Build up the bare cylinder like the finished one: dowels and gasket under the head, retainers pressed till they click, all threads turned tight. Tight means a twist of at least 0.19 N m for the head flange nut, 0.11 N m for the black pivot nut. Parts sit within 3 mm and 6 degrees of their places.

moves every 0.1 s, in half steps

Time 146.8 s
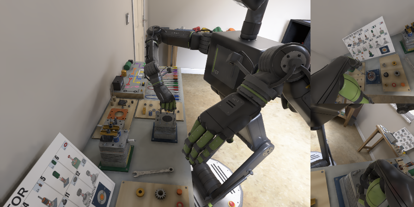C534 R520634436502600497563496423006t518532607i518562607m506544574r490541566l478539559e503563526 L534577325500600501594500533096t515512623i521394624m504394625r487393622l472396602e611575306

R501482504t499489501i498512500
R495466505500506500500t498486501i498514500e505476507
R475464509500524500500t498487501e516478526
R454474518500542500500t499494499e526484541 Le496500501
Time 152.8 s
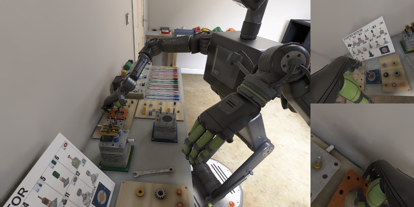C534 R441658460497600500400497507016t517524607i517567608m506544570r490540561l479540556e502577520 L534577325500600501594500533096t515512623i521394624m504394625r487393622l472396602e611575306

R502482502
R502478502
R502480500e498486500
hold
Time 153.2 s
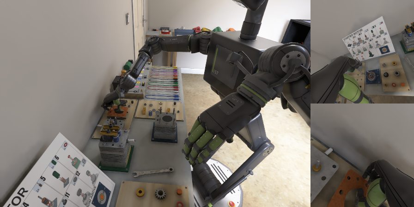C534 R441655460496600500400496507016t517524607i517567608m506544570r490540561l479540556e502575521 L534577325500600501594500533096t515512623i521394624m504394625r487393622l472396602e611575306

R502494500
R502498502
hold
R502490502
R502476502
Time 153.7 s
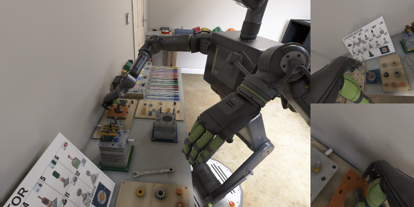C534 R441654460497600500400497507016t517524607i517567608m506544570r490540561l479540556e502575521 L534577325500600501594500533096t515512623i521394624m504394625r487393622l472396602e612575306

R510462497
R521450491
R538448483
R555456475502500498500
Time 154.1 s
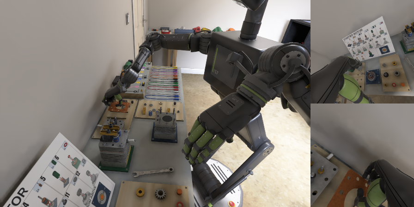C534 R446645458496600500400496507016t517524607i517567608m506544570r490540561l479540556e502571523 L534577326500600501594500533096t515512623i521394624m504394625r487393622l472396602e612575306

R567464469e495482495
R572468466502500498500e492482487
R572470464
R572470464502500498500
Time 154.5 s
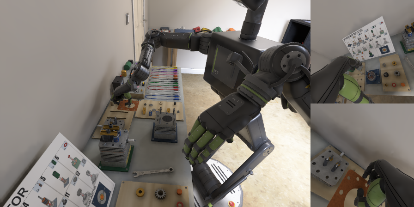C534 R461638450497600501400497507016t517524607i517567608m506544570r490540561l479540556e501568521 L534577325500600501594500533096t515512623i521394624m504394625r487393622l472396602e611575306

R572472466
R572470466502500498500
R572470466
R572470466502500498500e485490460
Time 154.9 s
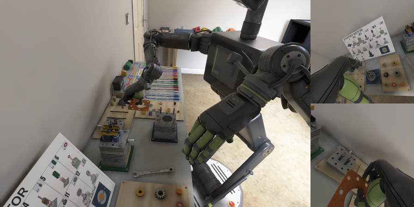C534 R476632443498600502400498507016t517524607i517567608m506544570r490540561l479540556e499567516 L534577325500600501594500533096t515512623i521394624m504394625r487393622l472396602e611575306

R570472467e484486454
R570470467502500498500
R572470466
R572470466502500498500e486488437
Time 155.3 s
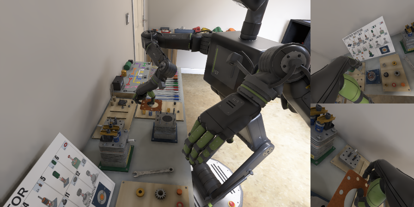C534 R492625435499600503400499507016t517524607i517567608m506544570r490540561l479540556e495565505 L534577325500600501594500533096t515512623i521394624m504394625r487393622l472396602e611575306

R570472467e489472431
R570474467502500498500e494456420
R559492474e499458428
R535524487e501474449
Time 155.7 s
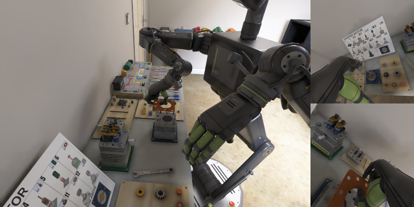C534 R507622428500600504400499507016t517524607i517567608m506544570r490540561l479540556e494557489 L534577325500600501594500533096t515512623i521394624m504394625r487393622l472396602e611575306

R516542496e502496467
R504538501
R501524504
hold
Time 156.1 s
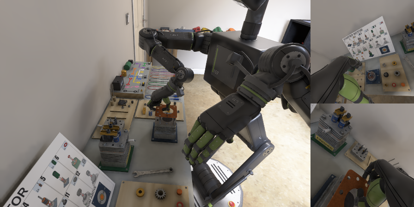C534 R509630427500600505400500507016t517524607i517567608m506544570r490540561l479540556e494558484 L534577325500600501594500533096t515512623i521394624m504394625r487393622l472396602e611575306

hold
hold
hold
R500502502500498500500
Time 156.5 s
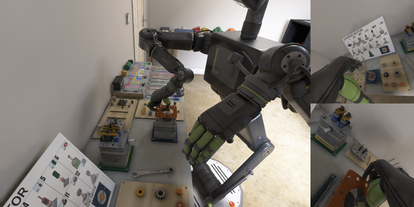C534 R509630427500600504400500507016t517524607i517567608m506544570r490540561l479540556e494559484 L534577325500600501594500533096t515512623i521394624m504394625r487393622l472396602e611575306

R501506504500498498500
R503508504
R503506504
R502504502
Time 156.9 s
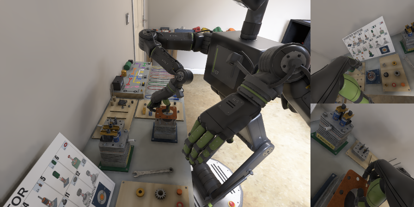C534 R509632427501600505400501506016t517524607i517567608m506544570r490540561l479540556e494560485 L534577325500600501594500533096t515512623i521394624m504394625r487393622l472396602e611575306

R500504502
R500506502
R501504504498500500500
hold
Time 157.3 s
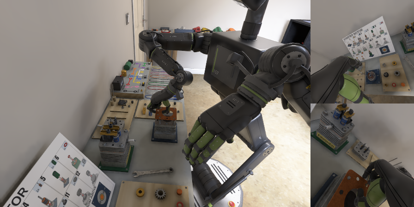C534 R509633427501600504400501506016t517524607i517567608m506544570r490540561l479540556e494561485 L534577325500600501594500533096t515512623i521394624m504394625r487393622l472396602e611575306

hold
R502498502
hold
R502500502
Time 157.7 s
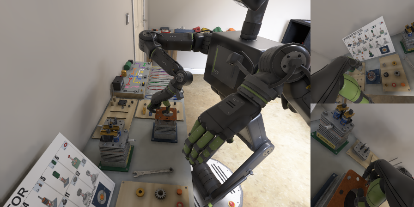C534 R509633427501600504400501506016t517524607i517567608m506544570r490540561l479540556e494561485 L534577325500600501594500533096t515512623i521394624m504394625r487393622l472396602e611575306

R500506502
R501510504
R501512504502500500500
R500510502504500499500
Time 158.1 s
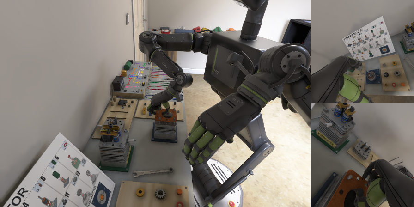C534 R509636427501600505400501506016t517524607i517567608m506544570r490540561l479540556e494562484 L534577325500600501594500533096t515512623i521394624m504394625r487393622l472396602e611575306

R502508502506500499500
R502506502506500499500
R500504502506500499500
R500504502506500499500
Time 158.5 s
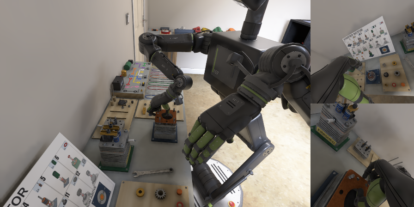C534 R509637427502600510400501507016t517524607i517567608m506544570r490540561l479540556e494563482 L534577325500600501594500533096t515512623i521394624m504394625r487393622l472396602e611575306

R502506502506500499500
R502506502506500499500
R500506502506500499500
R500504502504500499500
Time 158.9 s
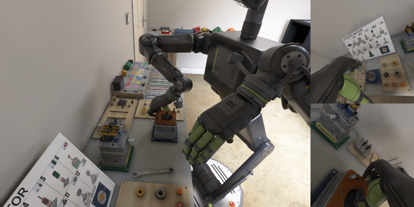C534 R509639427502599514400501507016t517524607i517567608m506544570r490540561l479540556e494564480 L534577325500600501594500533096t515512623i521394624m504394625r487393622l472396602e611575306

R502502502502500500500
hold
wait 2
Rt499501499i500498499
Rt500501500i500499500
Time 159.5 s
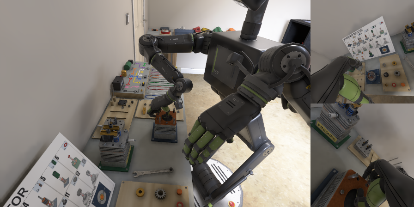C534 R509640427502599515400501507016t517524607i517567608m506544570r490540561l479540556e494565479 L534577325500600501594500533096t515512623i521394624m504394625r487393622l472396602e611575306

Rt500498500i500502500
Rt500495500i500505500
Rt498491501i499510500m500500501r500500501l500500501
Rt499493500i499508500m500500503r500500502l500500502
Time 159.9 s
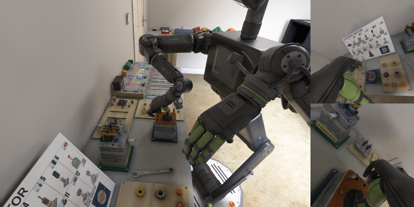C534 R509639427502599515400501507026t516518608i517574608m506544570r490540562l479540556e494565479 L534577325500600501594500533096t515512623i521394624m504394625r487393622l472396602e611575306

Rt499498499m500500504l500499502
Rr500500502l500499502
Rr500500502
Rm500500501l500500502
R500492502r500500502
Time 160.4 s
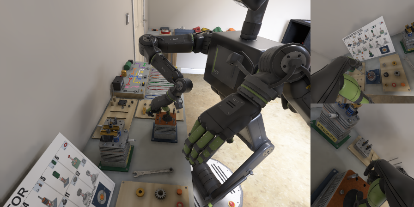C534 R509639427502599515400501507028t516517606i516577608m506544574r490540565l478539559e494565479 L534577325500600501594500533096t515512623i521394624m504394625r487393622l472396602e611575306

R500478502e500482498
R503466504e501462496
R502462502e503454494
R502462502e505456493
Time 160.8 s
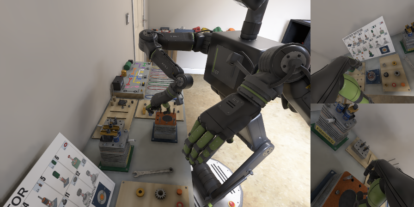C534 R509634427502599515400501507028t516517606i516577608m506544574r490540566l478539560e494558479 L534577325500600501594500533096t515512623i521394624m504394625r487393622l472396602e611575306

R500464502e504466499
R500472502
R501488504
hold
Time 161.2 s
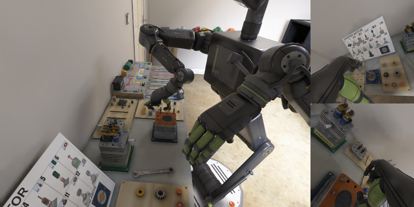C534 R509628427502599515400501507028t516517606i516577608m506544574r490540566l478539560e495553479 L534577325500600501594500533096t515512623i521394624m504394625r487393622l472396602e611575306

hold
R502498502
Rt501499501i500502501m500500501
Rt502491509i499514505m499503512r499500506l501500501
Rt502475513i501534505m498527534r498507526l501500517
Rt500460507i504544500m497565538r495543547l497520540
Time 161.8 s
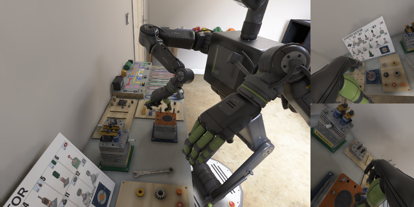C534 R509628427502599515400501507047t518508615i516592613m505548589r489540575l479538564e495553479 L534577325500600501594500533096t515512623i521394624m504394625r487393622l472396602e611575306

Rt498456492i506537494m499579521r498575537l492561539
Rt496470488i504521493m500557502r499577514l490581510
Rt498485490m500528493l493566484
Rm500511495r501519492l498532479
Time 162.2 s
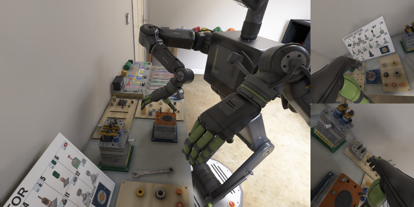C534 R509628427502599515400501507096t514466609i521629607m504625611r487621611l469615594e495553479 L534577325500600501594500533096t515512623i521394624m504394625r487393622l472396602e611575306

Rt501497497r500510494l500510489
R500490502500498500500t501507506i500488509m500489509r500492508l503491509
R498472502t500512509i500488510m500488510r500491508
R482464504498486500500i500488509m500488509r500488509l502489510
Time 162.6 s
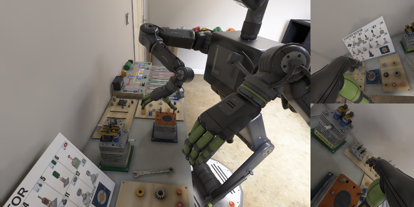C534 R508626427502599515400501506096t515470612i521621614m504621616r488620614l471616594e495551480 L534577325500600501594500533096t515512623i521394624m504394625r487393622l472396602e611575306

R458468503496466501500t500509506i500495504r500494504
R434484505492450499500i500495503m500495503
R420506506490440499500t500504502r500498501e508498610
R414520505490434499500t500501501i500499500m501500500e514510607
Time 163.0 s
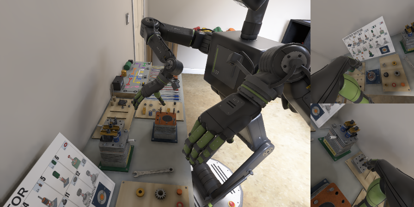C534 R495623427498599511404501472096t515479618i521614619m504614621r488615617l472610598e496548498 L534577325500600501594500533096t515512623i521394624m504394625r487393622l472396602e611575306

R412524503490430499500t500502500i500494503m500496501e519516600
R414524503490432499500t500495497i500499501m500500501e521514580
R412524505490430499500t500501500i500501499m499500500e518510558
R422518504490440499500t500516505i500495502m500497501e510498527
